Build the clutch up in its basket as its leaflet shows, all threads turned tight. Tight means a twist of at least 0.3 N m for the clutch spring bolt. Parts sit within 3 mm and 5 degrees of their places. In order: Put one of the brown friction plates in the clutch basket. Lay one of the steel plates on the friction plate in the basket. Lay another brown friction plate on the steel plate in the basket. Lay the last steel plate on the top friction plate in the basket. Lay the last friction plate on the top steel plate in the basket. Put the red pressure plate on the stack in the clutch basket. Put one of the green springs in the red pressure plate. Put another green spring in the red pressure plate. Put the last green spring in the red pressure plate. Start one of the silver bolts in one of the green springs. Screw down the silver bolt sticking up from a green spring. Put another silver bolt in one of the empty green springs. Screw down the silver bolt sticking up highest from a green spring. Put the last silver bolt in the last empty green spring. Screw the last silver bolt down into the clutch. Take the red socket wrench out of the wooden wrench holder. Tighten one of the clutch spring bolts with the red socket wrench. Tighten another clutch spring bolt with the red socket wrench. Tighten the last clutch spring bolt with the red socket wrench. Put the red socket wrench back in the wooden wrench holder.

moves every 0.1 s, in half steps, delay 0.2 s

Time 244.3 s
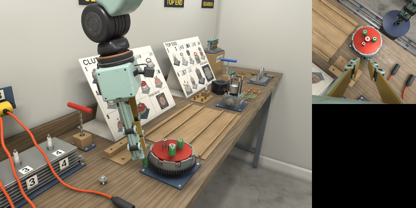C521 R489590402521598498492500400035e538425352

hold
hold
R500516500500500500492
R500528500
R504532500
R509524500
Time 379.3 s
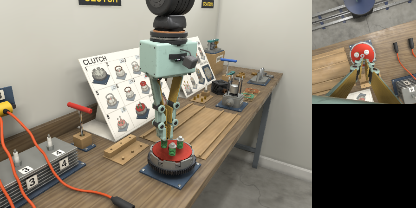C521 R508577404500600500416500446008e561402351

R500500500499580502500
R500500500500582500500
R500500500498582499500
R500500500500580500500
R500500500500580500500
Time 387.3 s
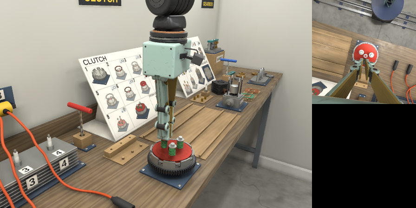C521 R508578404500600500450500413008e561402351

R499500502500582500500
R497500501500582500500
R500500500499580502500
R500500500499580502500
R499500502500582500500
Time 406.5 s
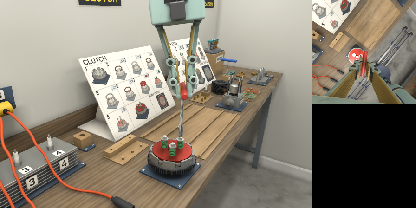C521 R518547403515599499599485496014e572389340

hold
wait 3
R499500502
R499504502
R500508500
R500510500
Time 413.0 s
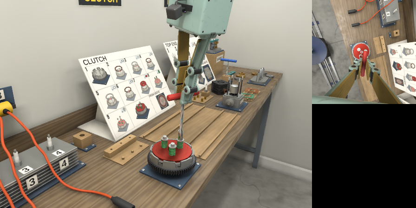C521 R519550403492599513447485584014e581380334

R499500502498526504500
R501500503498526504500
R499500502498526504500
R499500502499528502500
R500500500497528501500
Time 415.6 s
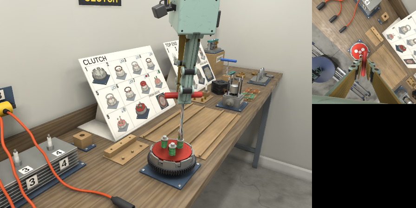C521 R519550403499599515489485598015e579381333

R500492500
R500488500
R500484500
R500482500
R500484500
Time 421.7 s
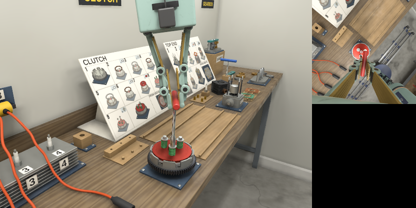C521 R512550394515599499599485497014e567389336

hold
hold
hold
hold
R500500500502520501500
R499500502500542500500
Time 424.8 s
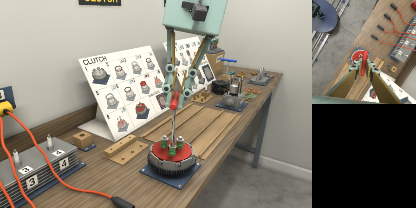C521 R513550394485599505404485521014e581380333

R498500499496562500500
R500500500495564502500
R500500500495560502500
R500500500496546503500
R498500499496532503500
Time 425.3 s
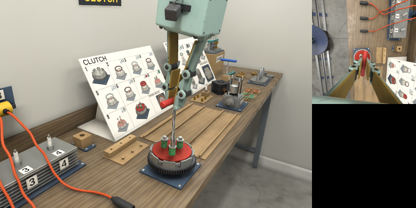C521 R513550394491599512430485569014e579380330

R498500499496526503500
R498500499496526503500
R500500500496526503500
R500500500496526503500
R498500499496526503500
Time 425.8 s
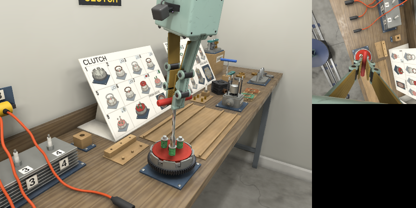C521 R512550394494599514448485584014e578380329

R498500499498524504500
R500500500498522504500
R500500500498520504500
R499500502496520503500
R499500502498520504500
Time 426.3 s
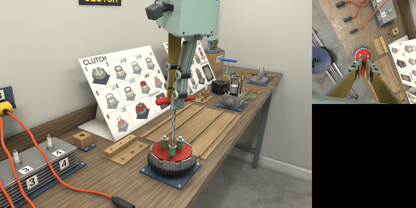C521 R512550394496599514463485592014e576380329

R498500499498520504500
R498500499498518504500
R498500499498516504500
R500500500498514504500
R500500500498512504500
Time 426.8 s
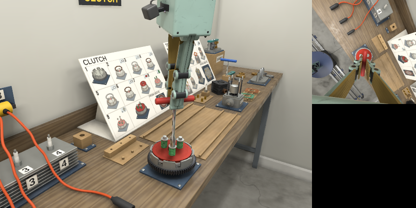C521 R512550394498599514473485595014e576381329

R499500502498512504500
R498500499498514504500
hold
R498500499498510504500
hold
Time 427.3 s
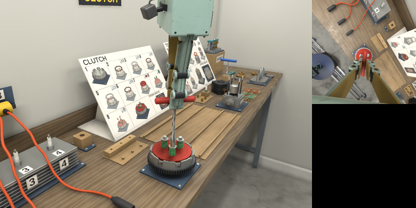C521 R512550394498599515478485596014e575381329

hold
R500500500498498504500
R500500500498490504500
R500500500498492504500
R500498500
R500494500
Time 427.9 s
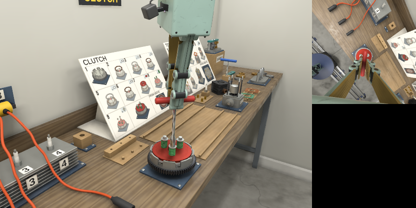C521 R513550394497599514476485596014e576381329

R498488499
R500484500
R500484500
R500486500
R500488500499498502500
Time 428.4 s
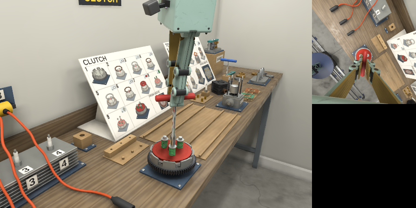C521 R512548394497599514474486596014e577380328

R499494502502484501500
R501496503502470501500
R498498504502456501500
R498500504500446500500
R497500505500440500500
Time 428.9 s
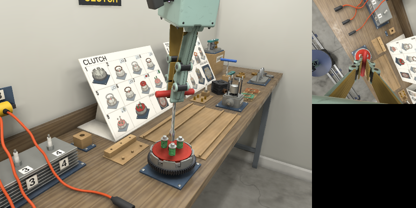C521 R512546394494599514464485592014e579378327

R497500505500440500500
R499498506500440500500
R498500504500442500500
R498500504500440500500
R497498505500438500500
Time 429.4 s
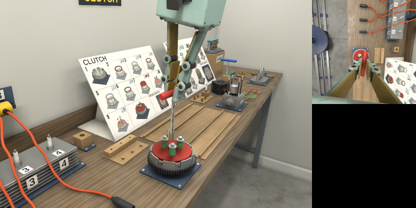C521 R512546396488599510425485564014e582378330

R499498506500438500500
R497500505500436500500
R497500505500432500500
R497500505500430500500
R497500507499428502500
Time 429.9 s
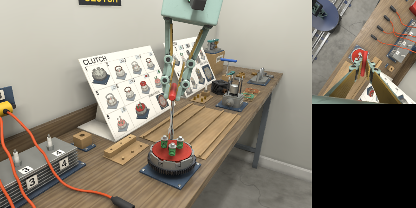C521 R511546397485599501401485506014e582380334

R497500505500426500500
R497500507500426500500
R497500505500426500500
R497500505500424500500
R496500505502424501500
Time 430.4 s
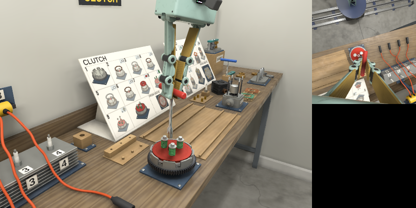C521 R511546399488599491420485442014e580384340

R496500505502426501500
R497500505500426500500
R497500507500426500500
R497502507501426498500
R496500505503426499500
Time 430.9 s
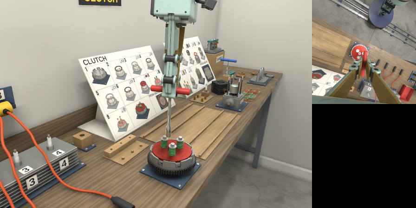C521 R510546400496599485478485404014e576389344

R496498505502426501500
R497498505502426501500
R497502505500426500500
R496500505501426498500
R496500505503426499500
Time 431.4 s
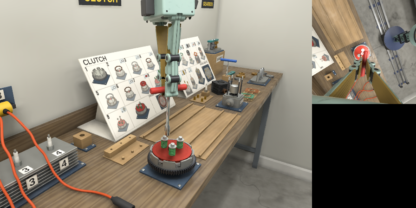C521 R509546402506599487546485413014e570392345

R498500504502428501500
R498498504502432501500
R497498505500440500500
R497498505501448498500
R498500504501458498500
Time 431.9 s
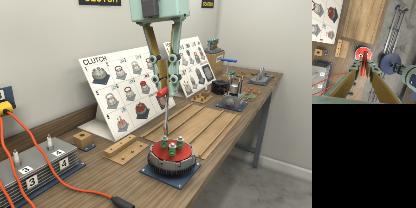C521 R508546403513599494591486462014e567393342

R497502501502468501500
R500506500502480501500
R500508500500490500500
R500506500500496500500
R500504500
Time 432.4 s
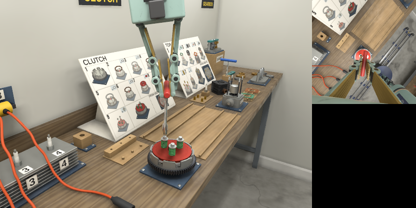C521 R508546404515599500599485497014e566392340

hold
hold
hold
hold
R499500497
R499502497
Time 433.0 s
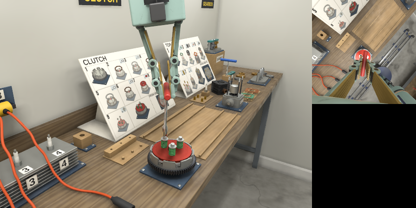C521 R508548404515599500599485499014e565393340

R499504497
R500508500
R500510500
R500510500
R500508500
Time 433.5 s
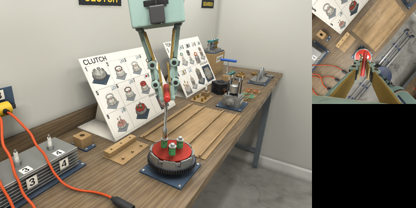C521 R507549403515599500599485499014e565393341

R500506500
R500500500
hold
hold
hold
hold
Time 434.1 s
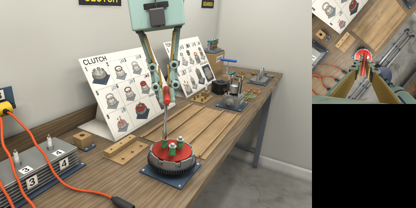C521 R507550403515599500599485498014e564394341

hold
R499500502500502500500
R499500502500518500500
R499500502500540500500
R501500503499560502500
R501500503502570501500
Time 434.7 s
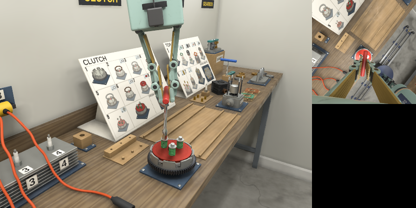C521 R507550404515599498598485489014e564394342

R501500503502576501500
R500500500503576499500
R500500500503576499500
R500500500503576499500
R502500501501576498500
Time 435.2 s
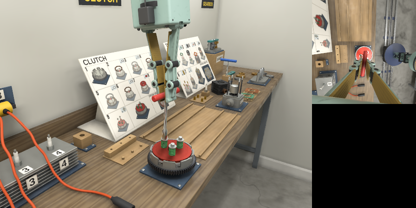C521 R507550404509599489569485429014e566396346

R502500501500576500500
R500500500501578498500
R500500500501576498500
R500500500500576496500
R500500500499576497500
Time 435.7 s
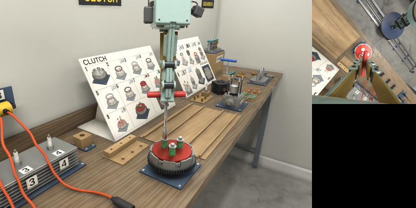C521 R508550404499599486504486401014e571394348

R500500500499576497500
R500500500499576497500
R500500500497576496500
R500500500496576498500
R501500498496578498500
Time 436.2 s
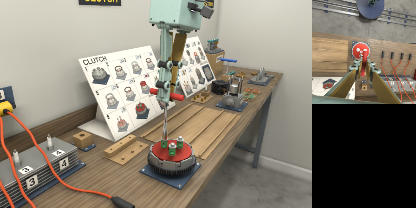C521 R508550404490599490437486424014e576390346

R501500498496578498500
R500500500495574497500
R500500500496570500500
R501500498496568500500
R499500497496566500500
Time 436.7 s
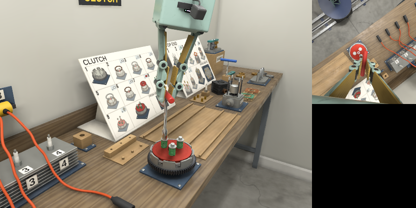C521 R508550404485599499402485485014e578386342

R500500500496564500500
R500500500496564500500
R500500500496562500500
R498500499496562500500
R501500498496564503500
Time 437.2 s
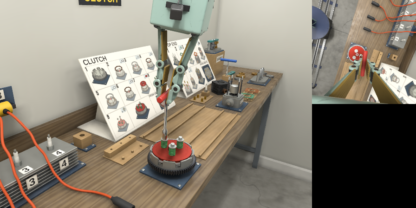C521 R508550404487599507409485538014e578384337

R500500500496566503500
R500500500496566503500
R498500499496564503500
R500500500497548505500
R500500500497530505500
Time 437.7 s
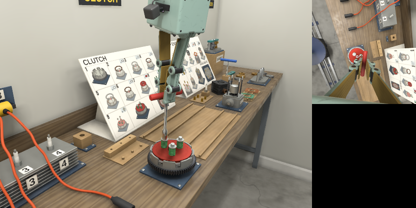C521 R508550404494599514449485585014e575384335

R500500500498520504500
R500500500496518503500
R500500500496520503500
R500500500498520504500
R500500500498516504500
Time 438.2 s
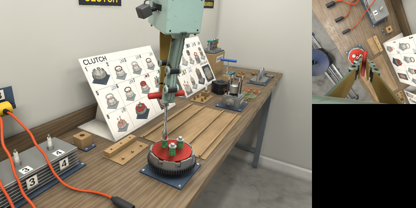C521 R508550404496599514466485593014e573385334

R500500500498512504500
R500500500498512504500
R500500500498512504500
R500500500498512504500
R500500500498512504500
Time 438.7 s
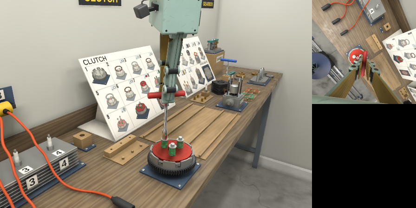C521 R508550404497599515475485596014e573385334

hold
R500500500497510505500
hold
R500500500498508504500
hold
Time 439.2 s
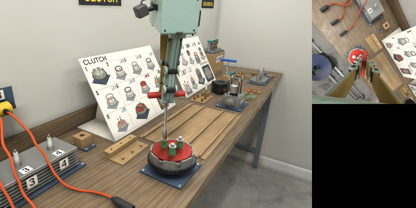C521 R508550404498599515478485596014e573385334

hold
R500500500498500504500
R500500500498492504500
hold
hold
R498494499
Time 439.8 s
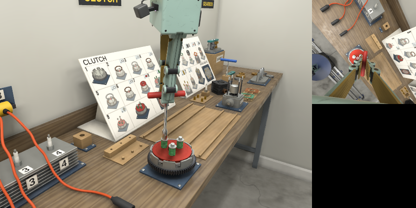C521 R508550404497599515477485596014e573385334

R498488499
R498482499
R498482499
R500486500499498502500
R500488500500496500500
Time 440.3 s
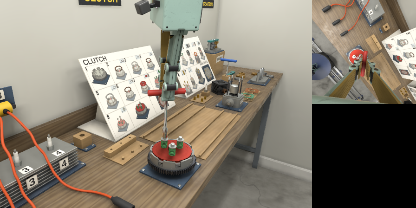C521 R508549404496599514475485596014e574384333

R492484503500490500500
R481478509501480498500
R461484517501460498500
R442494524500442500500
R432500528501434503500
